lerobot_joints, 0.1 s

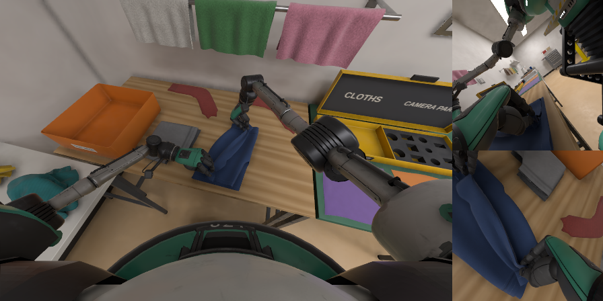R joints 59 1 -43 36 42 -80 -53, 569 -87 35, -12 -45 -88, 22 86 -47, 0, tips 17 35 125, 22 51 126, 2 49 125, -13 47 121, -27 49 109. L joints 25 43 -51 85 126 -69 -103, 335 67 37, -15 -59 -79, 19 77 -61, 0, tips 12 -39 124, 22 -49 125, 2 -51 126, -13 -48 122, -28 -50 110. Torso joints 330. Base. Head 0 54. Camera 92 0 574, 54 0 -84, 0 -100 0
{"right_j1.pos": 59.0, "right_j2.pos": 0.7, "right_j3.pos": -42.8, "right_j4.pos": 36.4, "right_j5.pos": 42.3, "right_j6.pos": -79.8, "right_j7.pos": -53.3, "right_grip.pos": 0, "right_thumb_x.pos": 16.6, "right_thumb_y.pos": 34.7, "right_thumb_z.pos": 124.7, "right_index_x.pos": 21.7, "right_index_y.pos": 50.8, "right_index_z.pos": 125.8, "right_middle_x.pos": 2.4, "right_middle_y.pos": 48.5, "right_middle_z.pos": 125.1, "right_ring_x.pos": -12.5, "right_ring_y.pos": 47.3, "right_ring_z.pos": 121.3, "right_little_x.pos": -27.4, "right_little_y.pos": 49.3, "right_little_z.pos": 109.3, "left_j1.pos": 24.9, "left_j2.pos": 42.9, "left_j3.pos": -50.7, "left_j4.pos": 85.0, "left_j5.pos": 126.4, "left_j6.pos": -68.6, "left_j7.pos": -103.3, "left_grip.pos": 0, "left_thumb_x.pos": 11.5, "left_thumb_y.pos": -39.1, "left_thumb_z.pos": 123.8, "left_index_x.pos": 21.5, "left_index_y.pos": -48.8, "left_index_z.pos": 125.2, "left_middle_x.pos": 2.1, "left_middle_y.pos": -51.3, "left_middle_z.pos": 126.1, "left_ring_x.pos": -12.5, "left_ring_y.pos": -47.9, "left_ring_z.pos": 122.2, "left_little_x.pos": -27.9, "left_little_y.pos": -49.6, "left_little_z.pos": 109.6, "t1.pos": 330.5, "forward.pos": 0.0, "left.pos": 0.0, "turn_left.pos": 0.0, "pan.pos": 0.1, "tilt.pos": 54.5}

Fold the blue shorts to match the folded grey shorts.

{"right_j1.pos": 58.9, "right_j2.pos": 0.8, "right_j3.pos": -42.8, "right_j4.pos": 36.8, "right_j5.pos": 42.3, "right_j6.pos": -80.0, "right_j7.pos": -53.2, "right_grip.pos": 1, "right_thumb_x.pos": 15.6, "right_thumb_y.pos": 30.7, "right_thumb_z.pos": 123.7, "right_index_x.pos": 20.7, "right_index_y.pos": 64.9, "right_index_z.pos": 126.8, "right_middle_x.pos": 3.4, "right_middle_y.pos": 68.5, "right_middle_z.pos": 127.1, "right_ring_x.pos": -14.5, "right_ring_y.pos": 71.2, "right_ring_z.pos": 123.3, "right_little_x.pos": -29.3, "right_little_y.pos": 69.3, "right_little_z.pos": 110.3, "left_j1.pos": 25.1, "left_j2.pos": 42.6, "left_j3.pos": -50.7, "left_j4.pos": 84.7, "left_j5.pos": 126.4, "left_j6.pos": -68.6, "left_j7.pos": -103.3, "left_grip.pos": 1, "left_thumb_x.pos": 15.5, "left_thumb_y.pos": -30.1, "left_thumb_z.pos": 123.9, "left_index_x.pos": 21.5, "left_index_y.pos": -63.8, "left_index_z.pos": 126.2, "left_middle_x.pos": 2.1, "left_middle_y.pos": -69.3, "left_middle_z.pos": 127.1, "left_ring_x.pos": -13.5, "left_ring_y.pos": -68.9, "left_ring_z.pos": 122.2, "left_little_x.pos": -28.9, "left_little_y.pos": -68.6, "left_little_z.pos": 110.6, "t1.pos": 330.5, "forward.pos": 0.0, "left.pos": 0.0, "turn_left.pos": 0.0, "pan.pos": 0.1, "tilt.pos": 54.5}
